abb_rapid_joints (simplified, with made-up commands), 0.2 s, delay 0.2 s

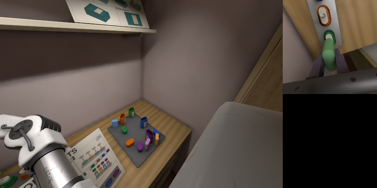R joints -2 106 -107 55 -67 85 152, 827 321 164, 1 0 -100, -99 14 -1, 24. Torso joints 685. Base. Head -42 31. Camera 237 -61 651, 64 -58 -51, -67 -74 0
MoveAbsJ [-2.4,105.7,-107.4,55.0,-67.3,85.0,152.1], v10, fine, tool0;
g_MoveTo 23.9;
Set_torso [685.1];
Set_base [0.0,0.0,0.0];
Set_head [-42.4,30.6];

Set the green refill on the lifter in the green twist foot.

MoveAbsJ [-2.2,102.7,-109.0,56.3,-68.9,81.5,152.9], v150, fine, tool0;
g_MoveTo 19.9;
Set_base [0.1,0.0,0.0];
